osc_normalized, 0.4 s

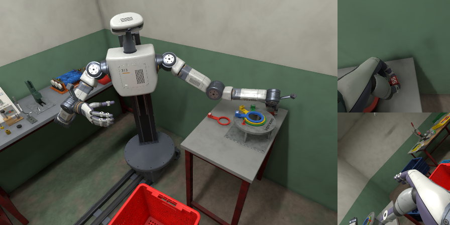R 523 -91 1113, -3 100 -7, 100 3 7, 96, tips 15 -12 123, 21 106 124, 4 106 125, -13 107 122, -28 104 102. L 336 855 785, 11 24 -96, 92 -40 0, 7, tips 16 -33 124, 15 -65 125, 6 -44 66, -9 -40 59, -20 -38 54. Base. Camera 1277 100 1653, -78 6 -62, 13 99 -7

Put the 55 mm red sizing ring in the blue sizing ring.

[0.000, 0.000, 0.000, 0.000, 0.000, 0.000, -1.00, 0.000, 0.000, 0.000, 0.000, 0.000, 0.000, 0.000, 0.000, 0.000, 0.000, 0.000, 0.000, 0.000, 0.000, 0.000, 0.036, -0.077, 0.294, -0.172, 0.078, -0.013, 1.00, 0.000, 0.000, 0.000, 0.000, 0.000, 0.000, 0.000, 0.000, 0.000, 0.000, 0.000, 0.000, 0.000, 0.000, 0.000, 0.000, 0.000, 0.000]
